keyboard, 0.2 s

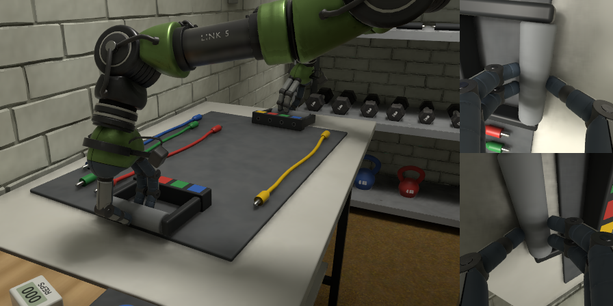R 177 315 1189, -38 90 -23, -53 -41 -74, 24, tips 0 -22 146, 12 20 147, -12 20 147. L -151 314 560, 10 98 19, -47 22 -85, 25, tips 0 18 142, 12 -24 146, -12 -24 146. Base. Camera 349, 0 36 93, 100 -1 0

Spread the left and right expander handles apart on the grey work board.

R> x16 thumb 0 1 -1 index 0 -1 -1 middle 0 -4 -1 L> x15
